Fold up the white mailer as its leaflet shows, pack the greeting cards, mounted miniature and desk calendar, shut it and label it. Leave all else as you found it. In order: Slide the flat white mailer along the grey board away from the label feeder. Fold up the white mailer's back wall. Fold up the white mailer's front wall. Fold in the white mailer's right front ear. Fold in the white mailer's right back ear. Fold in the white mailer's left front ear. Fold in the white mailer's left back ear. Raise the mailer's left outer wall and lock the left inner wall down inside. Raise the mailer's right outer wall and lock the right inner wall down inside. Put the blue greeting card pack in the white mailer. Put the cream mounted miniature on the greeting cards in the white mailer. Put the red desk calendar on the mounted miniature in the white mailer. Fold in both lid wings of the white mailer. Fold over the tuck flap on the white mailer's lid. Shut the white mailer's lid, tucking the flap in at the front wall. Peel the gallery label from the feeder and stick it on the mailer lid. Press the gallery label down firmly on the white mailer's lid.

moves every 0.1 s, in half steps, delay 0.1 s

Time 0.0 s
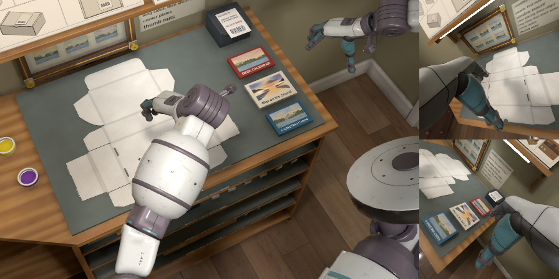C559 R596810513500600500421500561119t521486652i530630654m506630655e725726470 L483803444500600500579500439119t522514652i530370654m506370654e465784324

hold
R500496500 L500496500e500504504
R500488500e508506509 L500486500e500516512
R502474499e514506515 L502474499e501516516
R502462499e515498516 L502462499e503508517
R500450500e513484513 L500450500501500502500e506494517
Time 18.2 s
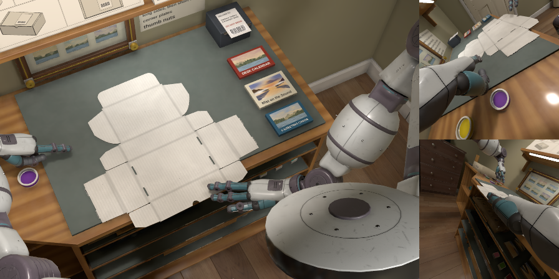C559 R537861411470595494407473525033t572628592i537674624m506690626e635730456 L379851438501600500412501453000t537398607i538323619m507450580e410789335

hold
hold
R495516496498500494500e490514504 L515514509
R490532492497502488500e475524509 L531526518
R491540494495502489500e475532509 L538536523
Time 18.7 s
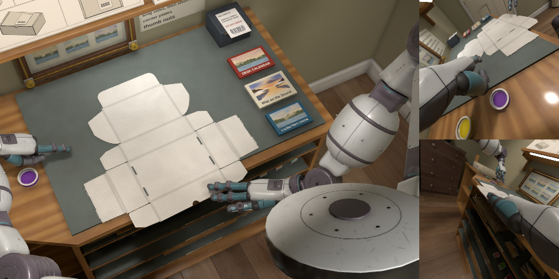C559 R537863410473596493406475525033t572628592i537674624m506690626e632732457 L381852439500600500412500453000t537398607i538323619m507450580e411790336

R494534499 L535532525500502500500
R500534500 L537534524
R500532500 L539530525
R500522500m500499501 L546520528
L555512531
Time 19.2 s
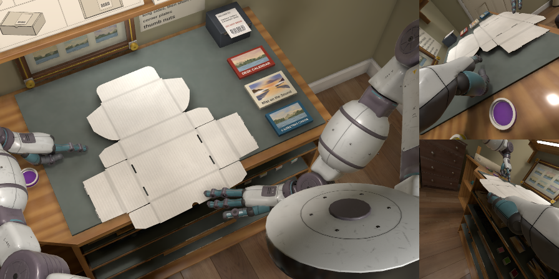C559 R536872410476597492406478526034t572628592i537674624m506692624e630740458 L391860445500600500411500454000t537398607i538323619m507450580e414795339

Rm500498503 L558506532
Rm499496504 L558506532e508508509
Rm499497503 L554502532
Rm500498502 L551502529
Rm500496504 L550502527
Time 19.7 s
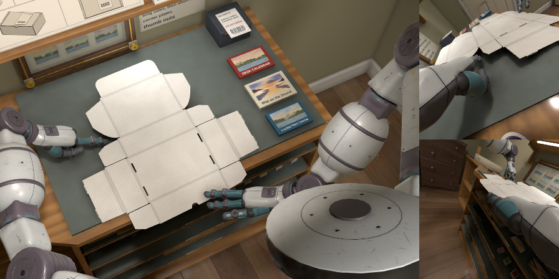C559 R536872410475597492406478526034t572628592i537674624m506691623e630740458 L405862453500600500411500454000t537398607i538323619m507450580e417797341

L545502526
Rm500495506 L528500518
Rm499495505 L511500507i499500500
Rm499495505
Rm498496505
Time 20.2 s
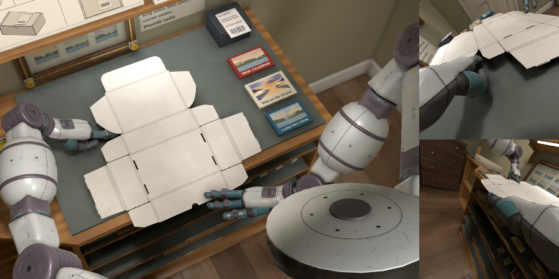C559 R536872410475597492406478526033t572628592i537674624m507689625e631740458 L413862457500600500411500454000t537398607i537323619m507450580e418799343

hold
R501488502
R499464506 Li501500500
R487444517
R474438533m500501499
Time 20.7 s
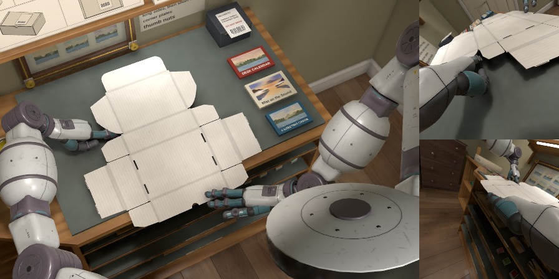C559 R536869410475597492406478526032t572628592i537674624m506687629e631737458 L413862457500600500411500454000t537398607i537323619m507450580e418799343

R458448553m501503497e487438491 L500500500
R445460570m501503496e484452494
R439474583e479468497 Li500499499
R439488586e477488501
R447508576e478510507 Li499499499
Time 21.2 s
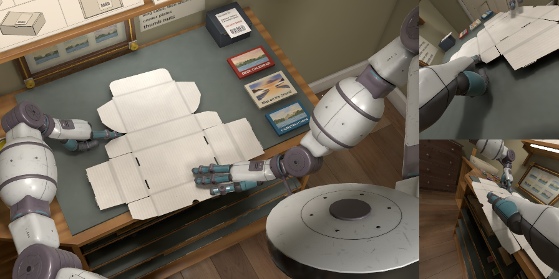C559 R523857426476597492406479526033t572628592i537674624m506689626e626722456 L413862457500600500411500454000t537398607i538323619m507450580e418799343

R459522562e482526509 Li499500499
R475536539e488540510 Li499499498e497496499
R490550518e490552511
R494550509e496552509
R498560501e492556510 Li501500500
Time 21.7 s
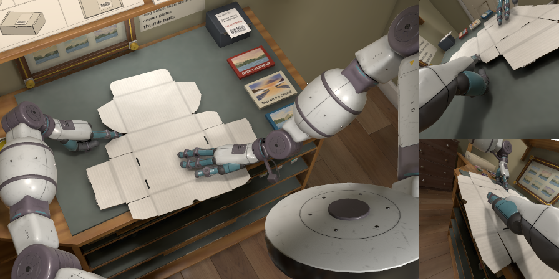C559 R515864438476597491406479526034t572628592i537674624m506690625e623732458 L412861458500600500411500454000t537398607i537322618m507450580e418799343

R499546503e494544506 L504488500500504500500i502500501
R502532499m499498503e493522504 L513470499500508500500i503500501
Ri499500499m498497504e481500503 L517452494501510497500i504498499
Ri498496504m497496506 L522448482i508493492
Ri498500499m497495507 L523456469501506497500i510492490
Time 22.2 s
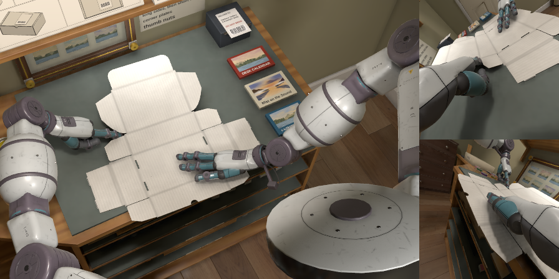C559 R515870438472596493407474525038t572628592i539678619m508695619e627740459 L414856456499600499410499457000t537398607i534328626m507450580e416796341

Ri498496503m497493509 L526462462i512496494
Ri498496503m497491511 L531470459i513497494
Ri499500497m497490512 L535478454
Rm497490512 L536486451498506501500i511494491
Ri499501495m498489512 L536490451496506505500i508490487e482494450
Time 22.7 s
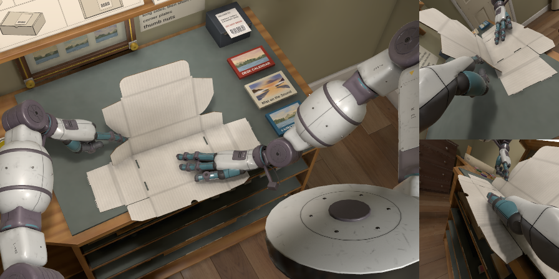C559 R515870438471595494407473525037t572628592i538677620m507693621e628741459 L419848447500600500410500456000t537398607i539328625m507450580e411797331

Ri500502495 L537496450495506508500i505489487
Ri500501501m497487514 L539504449495506510500i502490489
Ri501502501m497487514 L538516455493506511500i501492491
Ri501500502m497487514 L533524462491506513500i504494492
Ri500497504m497487515 L528530473492506510500i504495494
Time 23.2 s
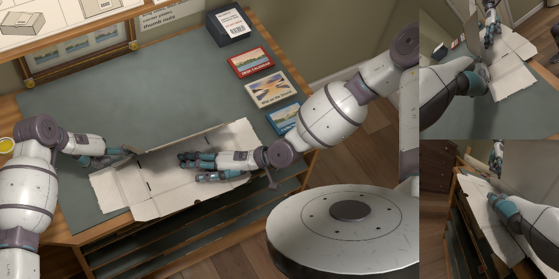C559 R515870438470595495408472526038t572628592i537680616m506693622e628741458 L426848434492600497410491457000t537398607i536325621m507450580e407796317

Ri500497503m497486514 L519532485495504508500i506496496
Rm497486515 L515540490496504505500i509498499
L516548495i512500501
Rm498486514 L517556497
L514554496i512503504
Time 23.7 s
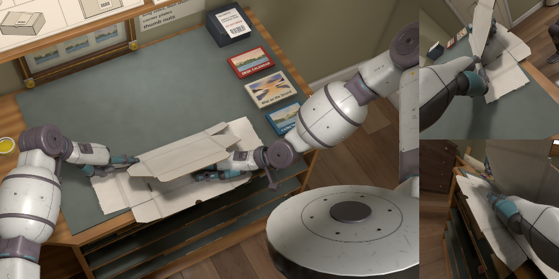C559 R515870438470595495408472526036t572628592i538677619m505691624e628741458 L428852431493600497411493456000t537398607i532320616m507450580e407798314

Rm498485515 L509548492i511509511
Li511512514
Rm498485515 Li511511514
L507528496i511511514
Rm498484516 Li511512514
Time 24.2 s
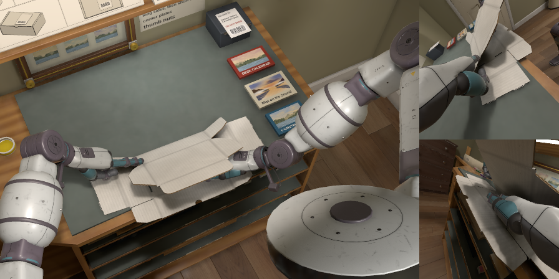C559 R515870438470595495408472526036t572628592i538677619m506691624e628741458 L429857431497600497411496455000t537398607i533316611m507450580e408800313

Li511511514
hold
Li511512514
Rm498484516 Li511511514
Rm498483517
Li511512514
R500518500 Li511511514
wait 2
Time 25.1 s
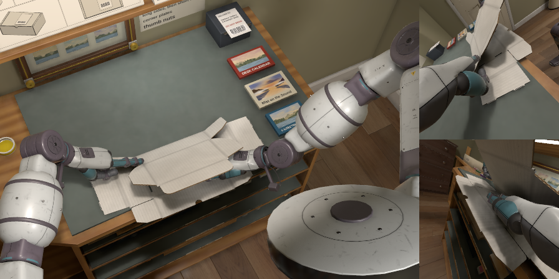C559 R515870438469595495408472526035t572628592i538677619m506690625e628741458 L429857431497600498411496455000t537398607i533317612m507450580e408800313

L511506514491514520500e501484535
Rm498483516 L514484534493520519500
L512470549495520515500i511509511
L503470557498516508500i511502501
Rm498483516 L487478562502512499500i508496494
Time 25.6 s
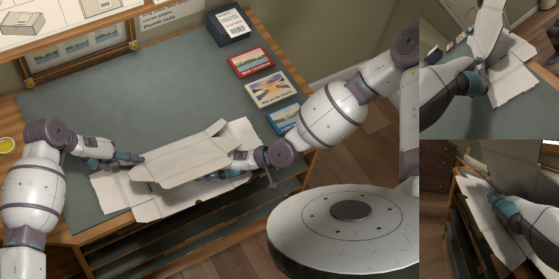C559 R515869439469595495408472526035t572628592i538677619m507690625e628741458 L431851437495600497408494462000t537398607i542326624m507450580e409799321

L473486567504506495500i500495494
Rm497483516 L465502565503502493500i490494494
L460512561502500496500i488494494
Rm497483516 L444516538502498499500i493495494e513486544
L427514511500494500500i500498497e499482517
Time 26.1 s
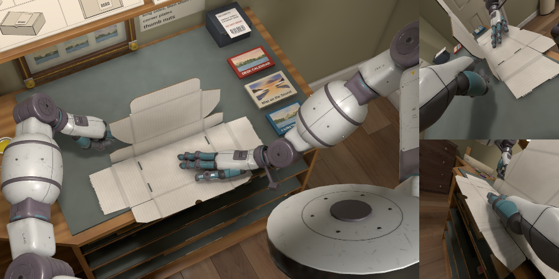C559 R515869439469595495408472526035t572628592i538677619m507690626e628741458 L422850454500600500406500465000t537398607i535320616m507450580e416796340

L408508478500492500500i502502502
L403504455501492502500
L408498437501492502500i501503503
L429496429499492503500
Rm497483516 L465496418498492504500e466494408
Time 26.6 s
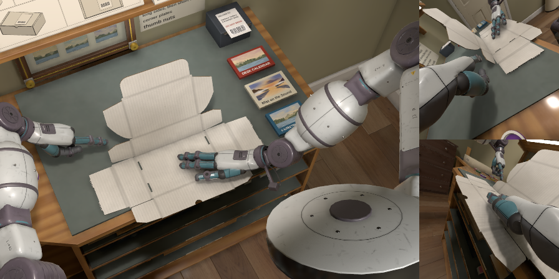C559 R515869438469595495408472526035t572628592i538677619m506689626e628741458 L400850442500600500409500458000t537398607i538323619m507450580e410794331

L500494410496492505500e465494389
L538498414496494505500e472498388
L565500428495494508500
L590502452495496508500
L604504477494496506500
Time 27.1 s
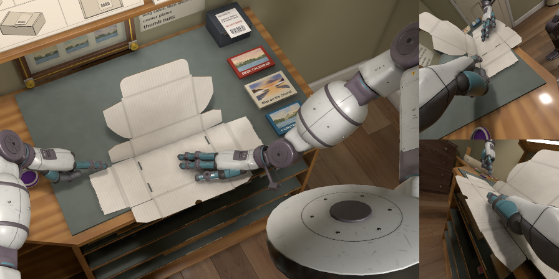C559 R515869438469595495408472526035t572628592i538677619m506689626e628741458 L410848422493600497412492453000t537398607i538323619m507450580e404793306

L610508506494498506500
L610510528494498506500
L610510539494496506500e512514545
L607514541494496506500e514514552
Rm497484516 L602526542e520522554
